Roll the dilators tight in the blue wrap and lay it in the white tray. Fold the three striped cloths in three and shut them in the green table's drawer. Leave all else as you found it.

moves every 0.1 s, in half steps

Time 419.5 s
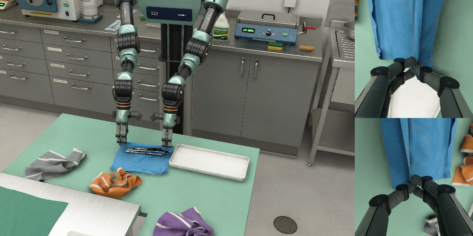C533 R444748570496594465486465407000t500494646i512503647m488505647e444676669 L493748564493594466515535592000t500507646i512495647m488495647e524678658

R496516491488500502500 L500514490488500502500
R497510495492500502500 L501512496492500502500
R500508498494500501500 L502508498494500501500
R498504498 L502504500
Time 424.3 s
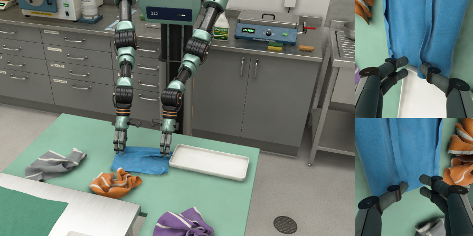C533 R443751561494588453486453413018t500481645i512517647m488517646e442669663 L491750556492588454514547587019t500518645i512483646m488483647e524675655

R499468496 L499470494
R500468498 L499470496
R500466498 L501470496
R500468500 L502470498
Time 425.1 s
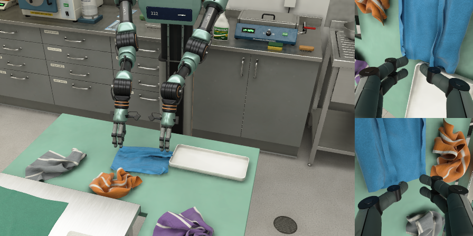C533 R443741559494588453487453413018t500481645i512517647m488517646e443671665 L491741554492588454514547587019t500518645i512483646m488483647e523675655

hold
hold
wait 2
R500498502
hold
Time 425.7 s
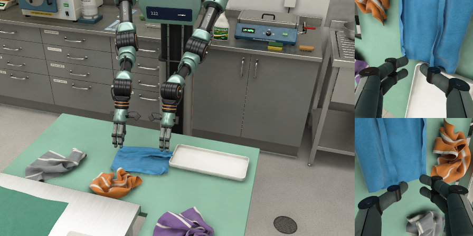C533 R443741559494588453487453413018t500481645i512517647m488517646e443671664 L491741554492588454514547587019t500518645i512483646m488483647e523675655

R498496502
hold
hold
R502498510502500500500t500498500i500502500m500502500 L502498508502500500500t500502500i500498500m500498500
R504498518504500499500 L503498516506500499500
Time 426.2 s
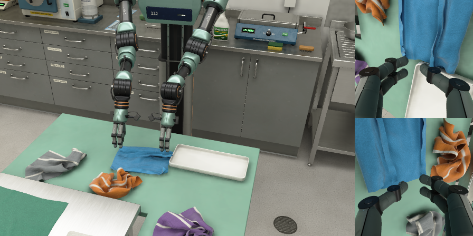C533 R443741559494589454486454412019t500481645i512517647m488517646e443671664 L491742554492589454514546587019t500519645i512483646m488483647e523675655

R506500529510500498500 L503500526510500500500
R506502540516500497500 L506502538516502499500
R508502549522502496500 L507502545522502496500
R510502559525502495500 L508500551525500495500
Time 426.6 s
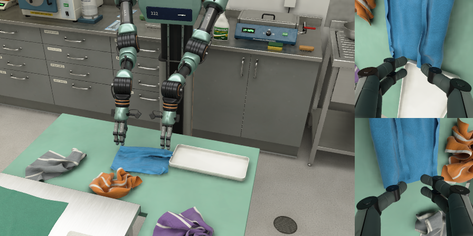C533 R444742567496593464485464408022t500480645i512519647m488519646e444674667 L492742561493593465515536592023t500520645i512481646m488481647e523676656

R510498561527500494500 L507498556528500496500
R510496561528500496500 L508496558528500496500
R511494563528500496500 L509494557528500496500
R511492563526502497500 L509492557526502497500
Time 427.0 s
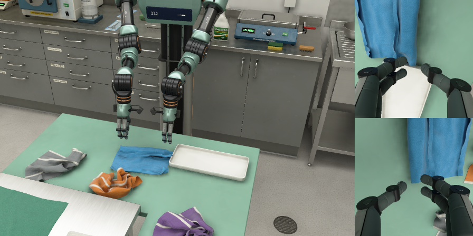C533 R446742580499598483484483403022t500480645i512519647m488519646e445677670 L494742573496599484516517597023t500520645i512481646m488481647e523677658

R511490557524502495500 L508490551524502495500
R509490547520500496500 L507490545520500496500
R505492534516500497500 L506492531516500497500
R502496522510500498500 L504496522510500498500
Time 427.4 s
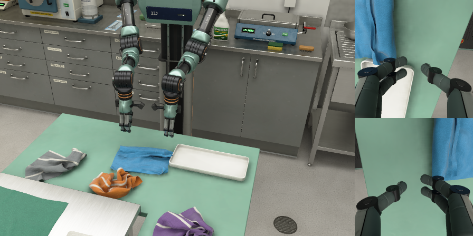C533 R448741590502600497483497402022t500480645i512519647m488519646e446678672 L495741582498600498517502599023t500520645i512481646m488481647e523678659

R500496512 L502496510
hold
hold
hold
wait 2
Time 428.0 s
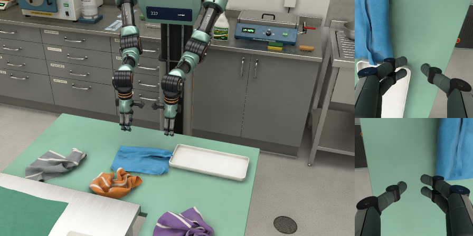C533 R448741591502600499483499401022t500480645i512519647m488519646e446679672 L496741583498600500517500599023t500520645i512481646m488481647e523678659

R500498500
hold
R500498502
hold
hold
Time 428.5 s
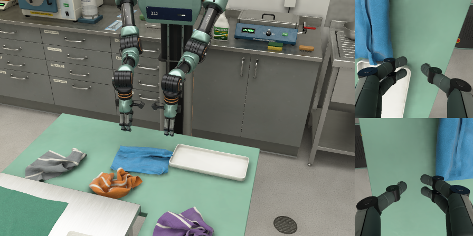C533 R448741591502600499483499401022t500480645i512519647m488519646e446678672 L496741583498600500517501599023t500520645i512481646m488481647e523678659

B503500500
B510500500
B522500501
B534500501
